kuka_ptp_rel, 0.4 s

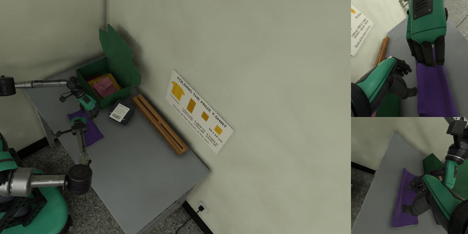R joints 87 39 -109 103 77 -30 -4, 454 -14 80, 9 -1 -100, 33 94 2, 49, tips 15 15 124, 21 78 125, 4 79 125, -13 79 122, -28 81 109. L joints 52 23 -50 72 71 -67 -41, 554 49 81, 0 1 -100, -32 95 1, 49, tips 15 -15 124, 21 -79 125, 4 -79 125, -12 -79 122, -27 -81 109. Torso joints 312. Base. Camera 131 -797 1534, 48 30 -82, 74 -65 19

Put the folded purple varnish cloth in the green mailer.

R: PTP_REL {A1 -2.25, A2 -6.70, A3 0.64, A4 -8.40, A5 13.75, A6 0.61, A7 -21.69}
R: GRIP(49.7)
L: PTP_REL {A1 1.07, A2 -3.98, A3 -0.45, A4 -7.39, A5 4.16, A6 -1.97, A7 -12.36}
L: GRIP(49.4)
L: SET_little({little_x 0.0, little_y -1.0, little_z 0.0})
